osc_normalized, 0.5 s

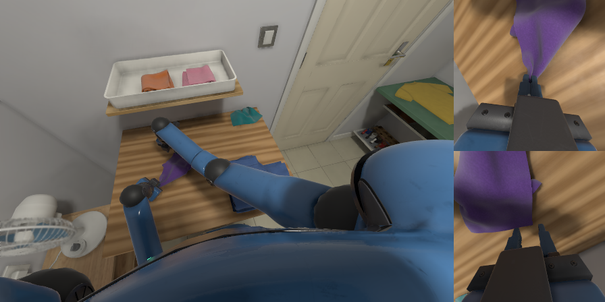R 611 151 820, 14 8 -99, 42 90 13, 38. L 435 244 806, 50 0 -87, -68 -62 -39, 4. Base. Camera 98 -18 1505, 53 -14 -84, -26 -97 0

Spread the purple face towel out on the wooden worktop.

[-0.020, 0.023, -0.187, -0.155, 0.017, -0.067, 0.20, 0.000, 0.000, 0.000, 0.000, 0.000, 0.000, 0.96, 0.000, 0.000, 0.000]
